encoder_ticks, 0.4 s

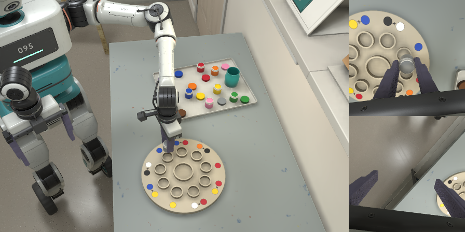R joints 115 25 -94 86 -68 98 -118, 466 -100 313, 0 0 -100, 0 100 0, 128. L joints 100 37 -115 77 -77 74 -68, 547 261 96, -1 0 -100, -97 24 1, 34. Torso joints 376. Camera 1108 -157 1123, -49 39 -78, 62 79 1
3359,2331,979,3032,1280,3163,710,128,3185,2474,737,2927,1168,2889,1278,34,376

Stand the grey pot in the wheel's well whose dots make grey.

3359,2331,979,3032,1280,3163,711,128,3143,2355,760,2816,1176,2884,1305,29,376
